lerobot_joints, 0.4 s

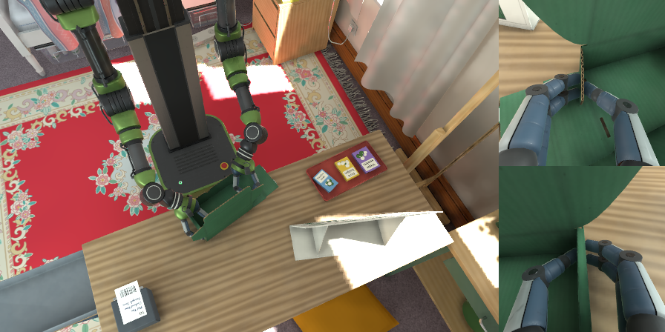R joints 1 10 62 71 -57 17, 657 -114 895, 80 21 -56, 25 -97 1, 3, tips 0 -9 141, 12 11 144, -12 11 144. L joints -5 -3 79 63 -50 33, 582 96 892, 77 -12 -62, -17 -99 -2, 0, tips 0 7 142, 12 -9 145, -12 -7 144. Torso joints 775. Base. Camera 1025 -110 2198, -38 18 -91, 40 92 1
{"right_j1.pos": 1.2, "right_j2.pos": 10.0, "right_j3.pos": 61.6, "right_j4.pos": 70.9, "right_j5.pos": -56.7, "right_j6.pos": 17.5, "right_grip.pos": 3, "right_thumb_x.pos": 0.0, "right_thumb_y.pos": -9.3, "right_thumb_z.pos": 141.3, "right_index_x.pos": 11.5, "right_index_y.pos": 11.0, "right_index_z.pos": 143.7, "right_middle_x.pos": -11.5, "right_middle_y.pos": 11.0, "right_middle_z.pos": 143.8, "left_j1.pos": -5.0, "left_j2.pos": -2.9, "left_j3.pos": 79.1, "left_j4.pos": 63.1, "left_j5.pos": -49.6, "left_j6.pos": 33.1, "left_grip.pos": 0, "left_thumb_x.pos": 0.0, "left_thumb_y.pos": 6.8, "left_thumb_z.pos": 142.4, "left_index_x.pos": 11.5, "left_index_y.pos": -8.9, "left_index_z.pos": 145.4, "left_middle_x.pos": -11.5, "left_middle_y.pos": -7.4, "left_middle_z.pos": 144.5, "t1.pos": 775.0, "forward.pos": 0.0, "left.pos": 0.0, "turn_left.pos": 0.0}

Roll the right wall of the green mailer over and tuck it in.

{"right_j1.pos": 1.0, "right_j2.pos": 11.7, "right_j3.pos": 56.8, "right_j4.pos": 72.5, "right_j5.pos": -55.9, "right_j6.pos": 14.6, "right_grip.pos": 0, "right_thumb_x.pos": 0.0, "right_thumb_y.pos": 5.4, "right_thumb_z.pos": 134.2, "right_index_x.pos": 11.5, "right_index_y.pos": -2.0, "right_index_z.pos": 138.8, "right_middle_x.pos": -11.5, "right_middle_y.pos": -2.0, "right_middle_z.pos": 138.8, "left_j1.pos": -5.0, "left_j2.pos": -2.9, "left_j3.pos": 78.9, "left_j4.pos": 63.3, "left_j5.pos": -49.6, "left_j6.pos": 32.9, "left_grip.pos": 5, "left_thumb_x.pos": 0.0, "left_thumb_y.pos": 11.4, "left_thumb_z.pos": 142.8, "left_index_x.pos": 11.5, "left_index_y.pos": -13.5, "left_index_z.pos": 145.8, "left_middle_x.pos": -11.5, "left_middle_y.pos": -12.0, "left_middle_z.pos": 144.8, "t1.pos": 774.2, "forward.pos": 0.0, "left.pos": 0.0, "turn_left.pos": 0.0}
